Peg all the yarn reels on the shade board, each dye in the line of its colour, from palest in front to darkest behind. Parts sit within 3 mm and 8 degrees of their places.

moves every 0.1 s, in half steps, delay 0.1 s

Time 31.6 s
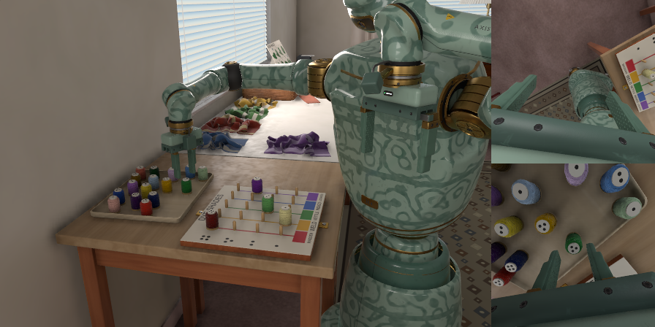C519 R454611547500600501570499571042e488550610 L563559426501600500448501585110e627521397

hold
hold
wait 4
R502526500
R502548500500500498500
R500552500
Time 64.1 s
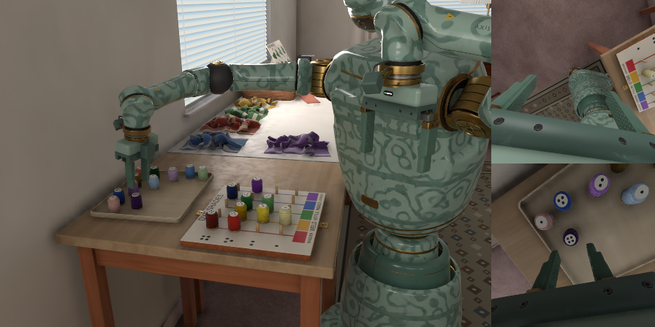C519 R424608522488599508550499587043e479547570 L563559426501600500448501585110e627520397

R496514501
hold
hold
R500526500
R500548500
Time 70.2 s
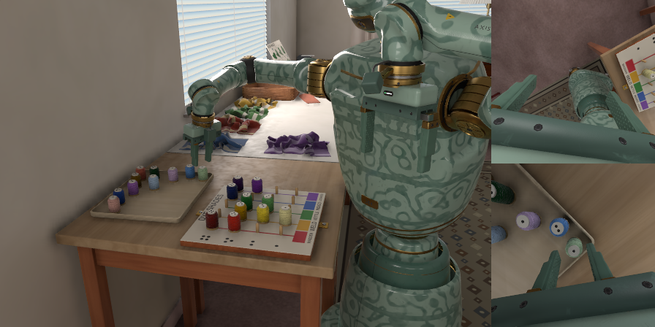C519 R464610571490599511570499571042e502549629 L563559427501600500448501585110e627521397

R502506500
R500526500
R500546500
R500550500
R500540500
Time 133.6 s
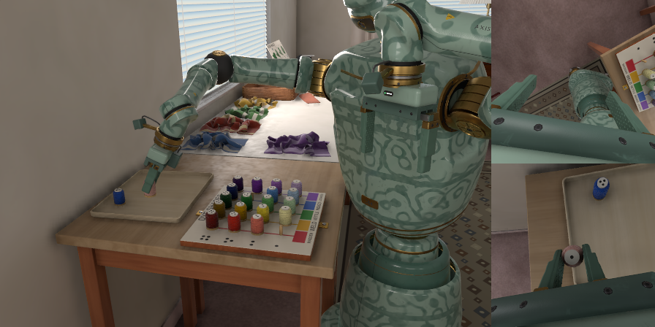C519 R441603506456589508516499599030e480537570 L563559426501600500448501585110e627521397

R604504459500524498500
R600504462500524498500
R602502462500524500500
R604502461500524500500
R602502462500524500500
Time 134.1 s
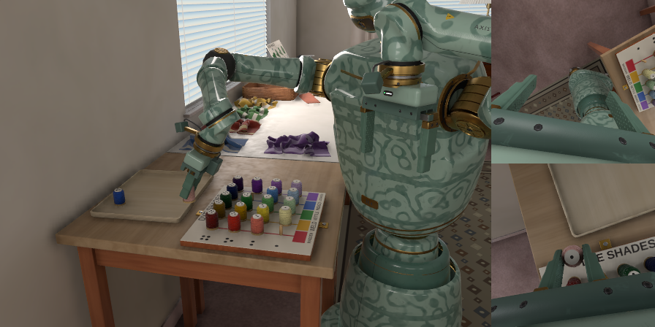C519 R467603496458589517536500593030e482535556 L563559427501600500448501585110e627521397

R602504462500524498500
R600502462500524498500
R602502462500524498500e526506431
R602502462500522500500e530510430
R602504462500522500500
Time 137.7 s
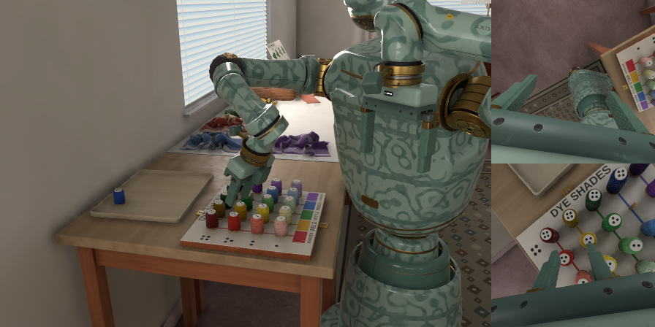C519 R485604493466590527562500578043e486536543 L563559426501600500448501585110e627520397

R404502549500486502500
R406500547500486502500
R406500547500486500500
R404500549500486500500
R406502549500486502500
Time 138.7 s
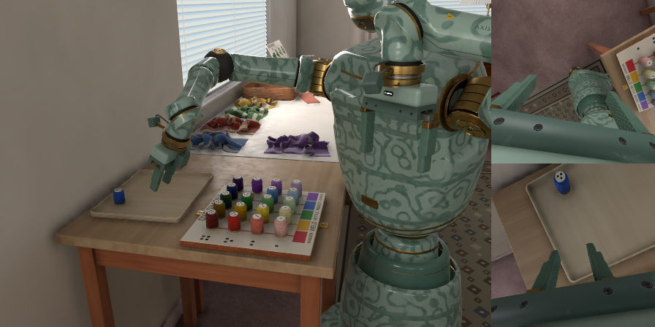C519 R435604518461590519540499592043e480537573 L563559427501600500448501585110e627521397

R406502549500486502500
R406502549500486502500
R408502548500486502500
R411504543498486500500
R437522530498488500500
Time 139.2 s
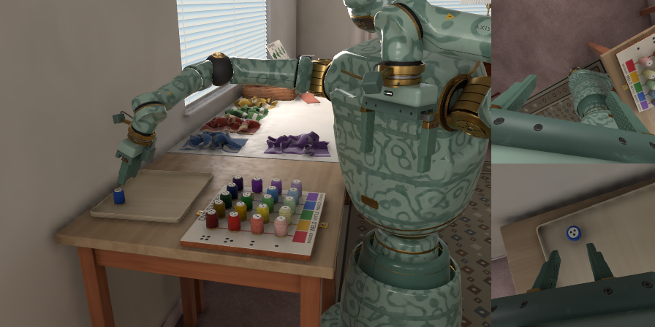C519 R413605529459590514529498596043e480541576 L563559427501600500448501585110e627521397

R465538518500492500500
R489532506500496502500
hold
R502502498
hold
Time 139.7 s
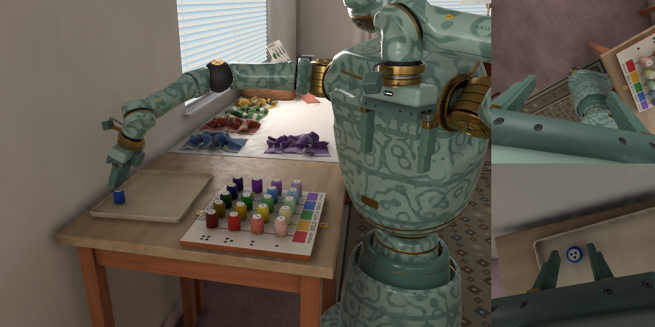C519 R408610531458590512526499597043e479545576 L563559427501600500448501585110e627521397

hold
R502526500
R502546500
R500552500
R500540500
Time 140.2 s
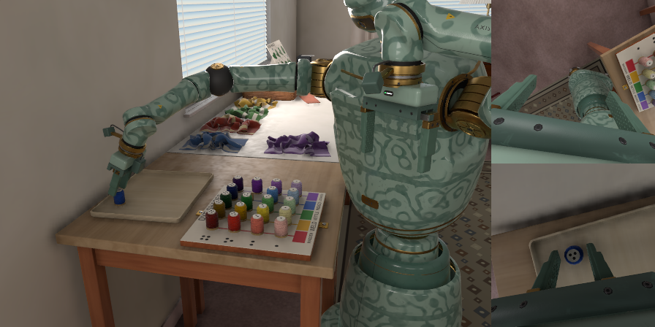C519 R408618531458590513526499597043e479549575 L563559427501600500448501585110e627521397

R500522500
R502508500
hold
R500502502500500500482
hold
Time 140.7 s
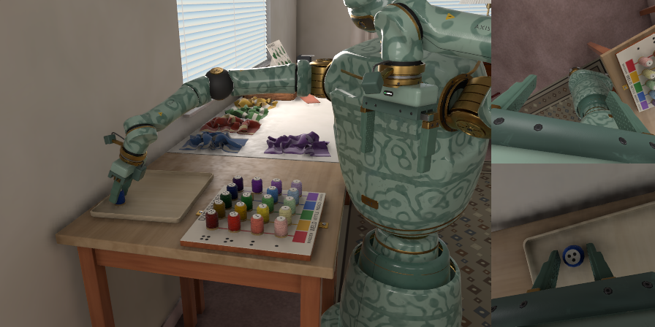C519 R408620531457590512526499597043e479550574 L563559427501600500448501585110e627521397

hold
hold
R502496500
R506470501
R514444499
R542434497
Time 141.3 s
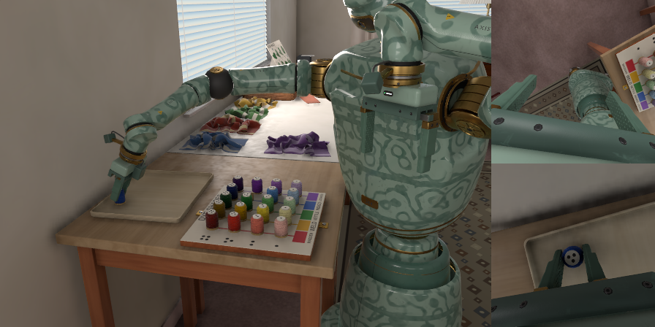C519 R409614531457590512526499597030e479547576 L563559427501600500448501585110e627521397

R573442495
R593460496500508498500
R603476494500516498500e507474531
R607488494502524498500
R609496493502530500500
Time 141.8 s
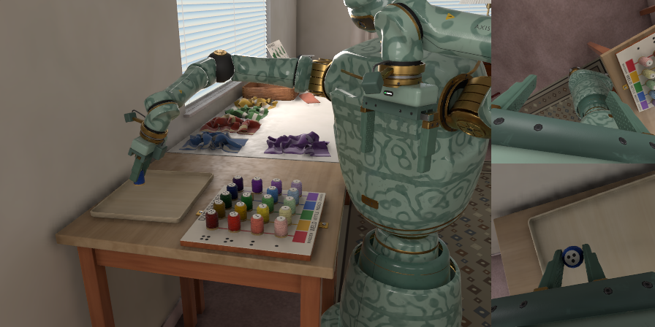C519 R432604530459590516535499594030e481538586 L563559427501600500448501585110e627521397

R607498494500530500500
R609502493500530498500
R607504494500530498500
R609504493502532498500
R609504493502532498500
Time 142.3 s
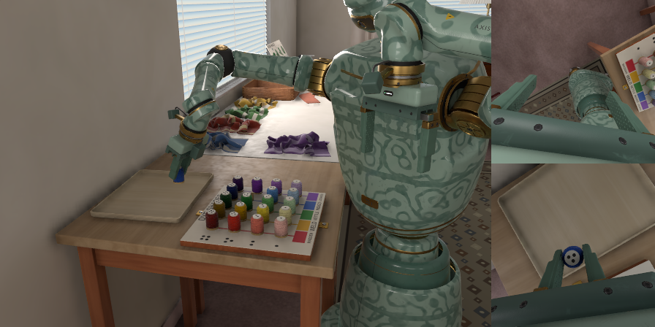C519 R457603528463590525556500583030e481535583 L563559427501600500448501585110e627521397

R611502493500532498500
R609504493500530498500
R611504493500532498500
R609508493502532498500
R607510494502530500500
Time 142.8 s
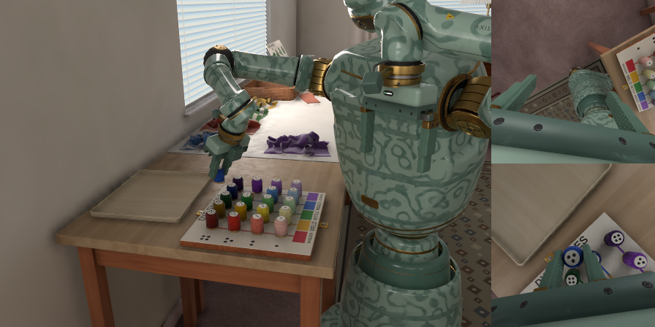C519 R484603527472590533577500564030e480536574 L563559427501600500448501585110e627520397

R591518495500526500500
R567522496500520498500
R536518498
hold
hold
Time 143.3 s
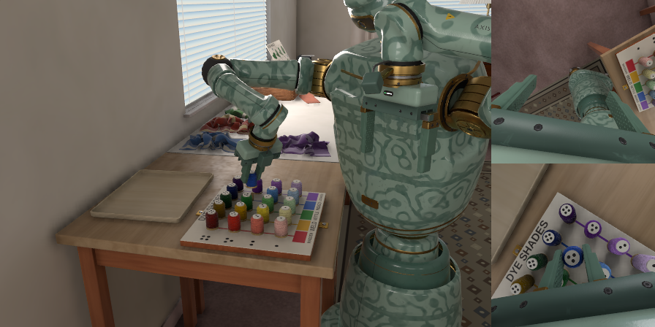C519 R501607526478590538586500551030e480541566 L563559426501600500448501585110e627521397

hold
R500516500e500512498
R500528500500500502500
R498536500
R500536500
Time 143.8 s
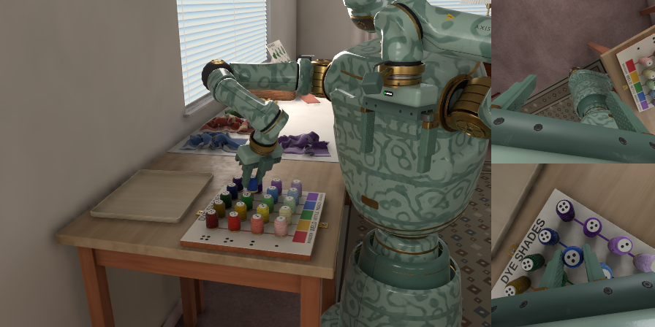C519 R501611526478590539586500551030e480545566 L563559426501600500448501585110e627521397

R500534500
R500528502
R500518500
R502510500500500500512
hold
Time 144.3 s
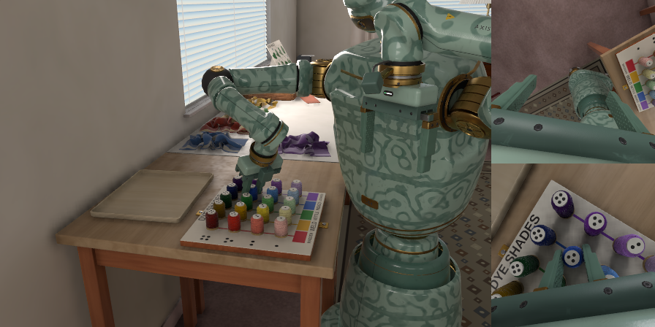C519 R501617526477590538586500551042e480548565 L563559427501600500448501585110e627521397

hold
hold
R500496502
R500470502
R500440500
R502412500
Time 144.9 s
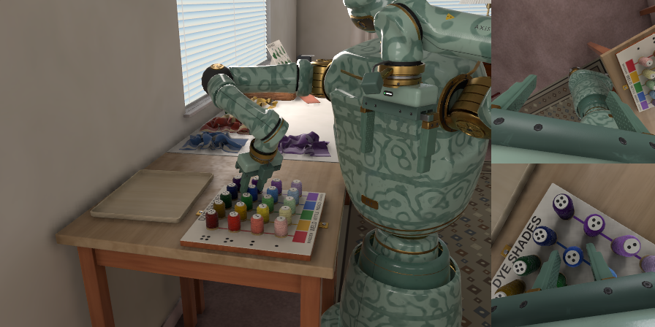C519 R501608526477590538586500551042e480544566 L563559427501600500448501585110e627521397

R502400502
R502394502e511426514
R502396502e515428513
R503412503
R500430502
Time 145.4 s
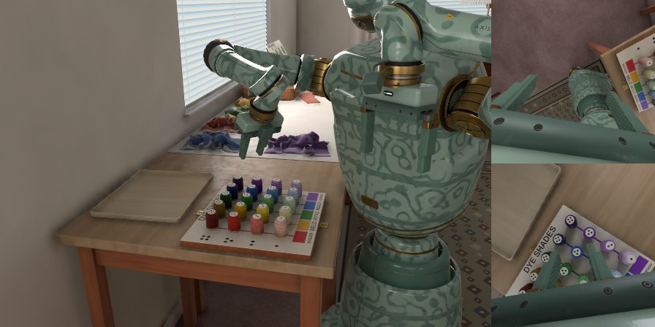C519 R501584526477590538586500551042e483526569 L563559427501600500448501585110e627520397

R500462502
hold
hold
hold
hold
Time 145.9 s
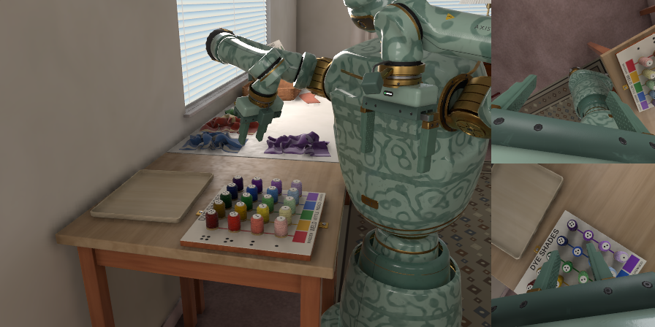C519 R501579526478590539586500551042e484523570 L563559427501600500448501585110e627521397

hold
hold
hold
hold
hold
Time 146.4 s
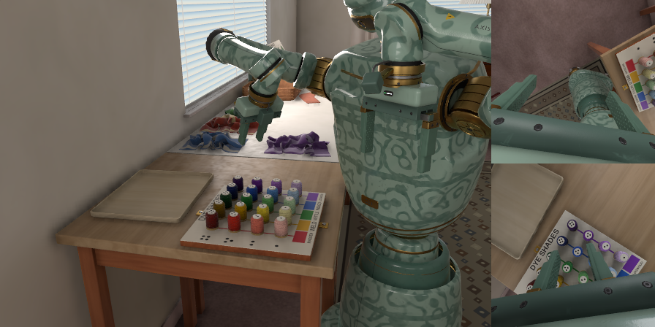C519 R501579526478589539586500550042e484523570 L563559427501600500448501585110e627521397

done
